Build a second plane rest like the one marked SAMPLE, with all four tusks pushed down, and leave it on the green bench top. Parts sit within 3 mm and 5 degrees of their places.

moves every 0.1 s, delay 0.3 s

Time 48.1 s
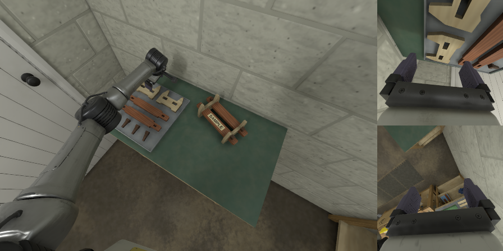C564 R638521249500599514578492562094e619508170 L450651390470593522450504413094e426602307 E515564

hold
hold
hold
hold
L499504501500500500480
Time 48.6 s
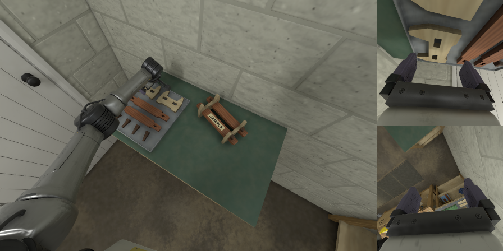C564 R638522249500599514578492562094e619508170 L442657388464591523446500416094e423606305 E515564

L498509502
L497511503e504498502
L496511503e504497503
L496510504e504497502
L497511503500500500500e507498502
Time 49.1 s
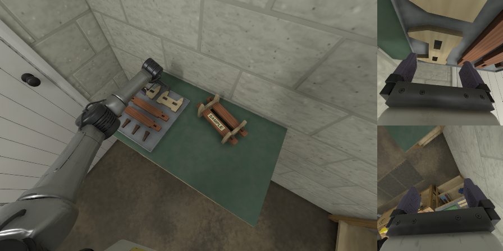C564 R638522249500599514578492562094e619508170 L442660389464591522446500416090e424606305 E515564

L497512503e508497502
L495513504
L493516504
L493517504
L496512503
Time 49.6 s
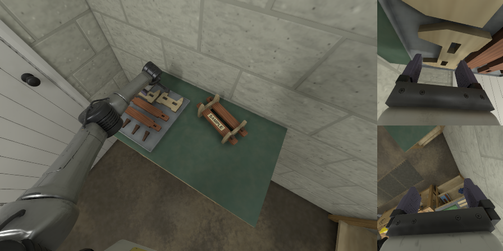C564 R638522249500599514578492562094e619508170 L440666391464591523446500416074e427605306 E515564

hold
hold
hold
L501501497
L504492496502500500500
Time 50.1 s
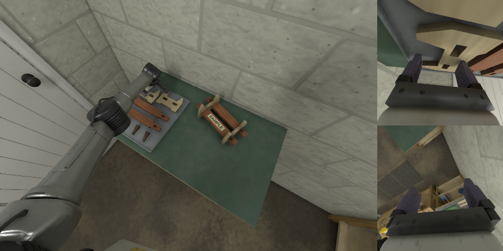C564 R638522249500599514578492562094e619508170 L438669392464591521447498415074e434603307 E515564

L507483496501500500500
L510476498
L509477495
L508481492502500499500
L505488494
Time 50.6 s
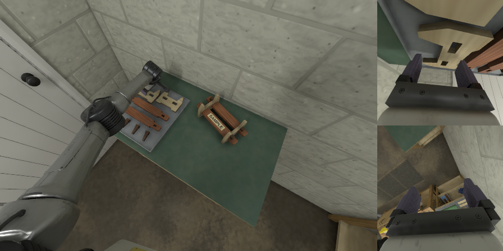C564 R638522249500599514578492562094e619508170 L440664391463591521447498415074e430603307 E515564

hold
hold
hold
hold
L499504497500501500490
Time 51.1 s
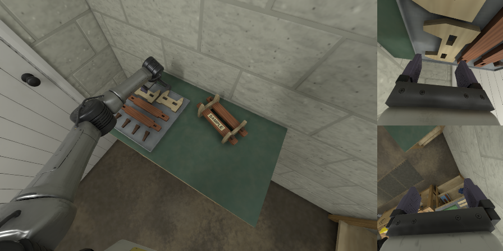C564 R638522249500599514578492562094e619508170 L443657389464591523447500415074e422603306 E515564

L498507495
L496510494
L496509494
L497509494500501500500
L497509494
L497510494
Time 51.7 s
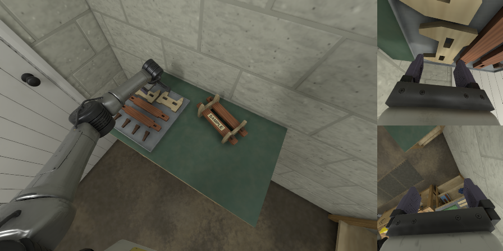C564 R638522249500599514578492562094e619508170 L442659387464591523446500416064e420604305 E515564

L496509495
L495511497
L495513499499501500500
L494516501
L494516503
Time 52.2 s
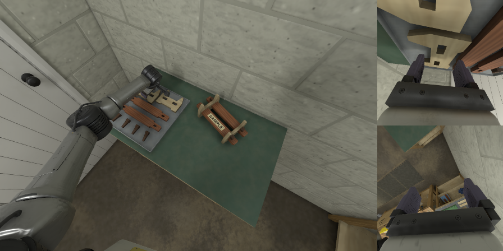C564 R638522249500599514578492562094e619508170 L440664384465591523445500416064e417607304 E515564

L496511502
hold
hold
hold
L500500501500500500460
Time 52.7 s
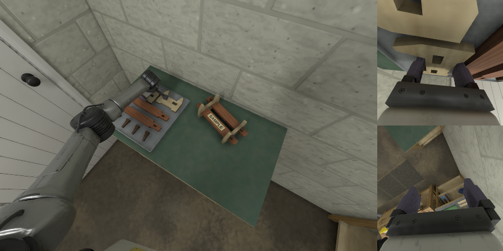C564 R638522249500599514578492562094e619508170 L438671384465591523445499417064e419609303 E515564

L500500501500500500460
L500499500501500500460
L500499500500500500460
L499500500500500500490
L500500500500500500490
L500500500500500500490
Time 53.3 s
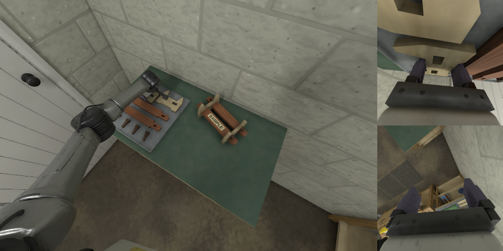C564 R638522249500599514578492562094e619508170 L438671385465591523445500417056e419609303 E515564

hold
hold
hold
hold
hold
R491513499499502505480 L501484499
